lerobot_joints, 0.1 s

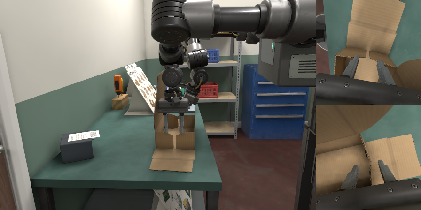R joints 98 7 -127 119 -61 -33 15, 479 -103 74, 42 3 -91, 7 -100 1, 50. L joints 95 17 -115 106 -66 -2 91, 472 135 85, 0 0 -100, 100 7 0, 46. Torso joints 809. Base. Camera 329 951 396, 24 -94 -24, -97 -23 -4
{"right_j1.pos": 97.9, "right_j2.pos": 6.7, "right_j3.pos": -127.1, "right_j4.pos": 118.7, "right_j5.pos": -60.6, "right_j6.pos": -33.3, "right_j7.pos": 14.7, "right_grip.pos": 46, "left_j1.pos": 95.2, "left_j2.pos": 17.4, "left_j3.pos": -114.8, "left_j4.pos": 106.4, "left_j5.pos": -66.4, "left_j6.pos": -1.6, "left_j7.pos": 91.4, "left_grip.pos": 42, "t1.pos": 808.6, "forward.pos": 0.0, "left.pos": 0.0, "turn_left.pos": 0.0}

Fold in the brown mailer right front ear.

{"right_j1.pos": 94.2, "right_j2.pos": 7.2, "right_j3.pos": -127.3, "right_j4.pos": 114.4, "right_j5.pos": -58.8, "right_j6.pos": -34.9, "right_j7.pos": 10.0, "right_grip.pos": 11, "left_j1.pos": 94.3, "left_j2.pos": 17.5, "left_j3.pos": -115.3, "left_j4.pos": 105.5, "left_j5.pos": -65.8, "left_j6.pos": -1.9, "left_j7.pos": 90.4, "left_grip.pos": 45, "t1.pos": 806.8, "forward.pos": 0.0, "left.pos": 0.0, "turn_left.pos": 0.0}
